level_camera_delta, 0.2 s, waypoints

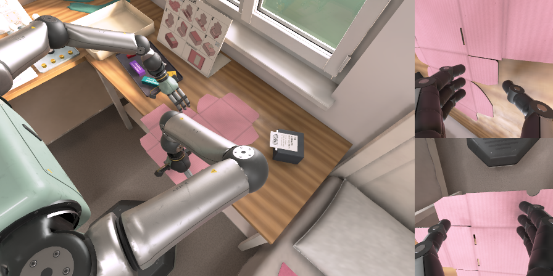R -74 875 322, 8 99 -10, -69 12 72, 110, tips 0 -65 145, 23 63 147, 0 63 147, -23 63 147. L -101 868 662, 46 84 -30, -47 51 72, 60, tips 0 40 145, 23 -38 147, 0 -38 147, -23 -38 147. Base. Camera 1696, 3 87 49, 100 -3 0

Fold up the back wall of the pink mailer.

R498515500503501496499t500500499i500500500m500500500r500500500 L501501499500500500501t500500500i500500500m500500500r500500500 B500500500
